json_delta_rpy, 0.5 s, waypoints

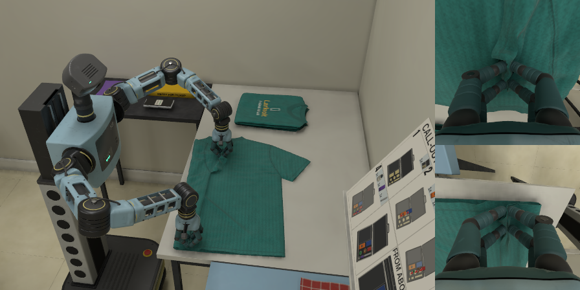R 469 -248 26, 0 0 -100, -100 -8 0, 0, tips 19 -9 129, 19 6 128, -19 8 128, -19 -9 128. L 512 255 28, -1 0 -100, -100 -8 1, 0, tips 18 10 128, 19 -7 128, -19 -8 129, -19 8 129. Base. Camera 763 -1279 1270, -14 78 -61, 99 15 -3

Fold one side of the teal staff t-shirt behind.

{"right": {"position": {"x": 2.9, "y": 0.3, "z": -1.1}, "rotation": {"roll": 0.1, "pitch": -0.4, "yaw": 0.0}, "thumb": {"thumb_x": 0.0, "thumb_y": 21.0, "thumb_z": -12.0}, "index": {"index_x": 0.0, "index_y": -29.9, "index_z": -21.0}, "middle": {"middle_x": 0.0, "middle_y": -31.0, "middle_z": -22.0}, "ring": {"ring_x": 0.0, "ring_y": 30.9, "ring_z": -21.1}}, "left": {"position": {"x": 2.3, "y": 0.2, "z": -4.0}, "rotation": {"roll": 0.0, "pitch": -0.4, "yaw": 0.1}, "thumb": {"thumb_x": 0.1, "thumb_y": -20.0, "thumb_z": -11.1}, "index": {"index_x": 0.0, "index_y": 29.8, "index_z": -21.0}, "middle": {"middle_x": 0.0, "middle_y": 30.9, "middle_z": -21.3}, "ring": {"ring_x": 0.0, "ring_y": -31.9, "ring_z": -22.4}}, "base": {"forward": 0.1, "left": 0.0, "turn_left": 0.0}}
